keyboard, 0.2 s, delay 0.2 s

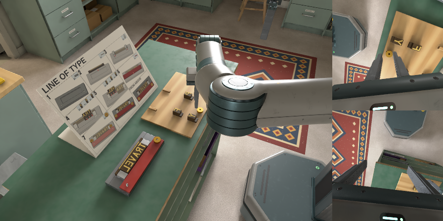R 375 509 888, 0 100 0, -37 0 -93, 128. L 119 699 660, 0 100 0, -100 0 3, 33. Camera 1604, -2 74 67, 100 3 0

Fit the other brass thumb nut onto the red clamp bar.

L> a1 f14
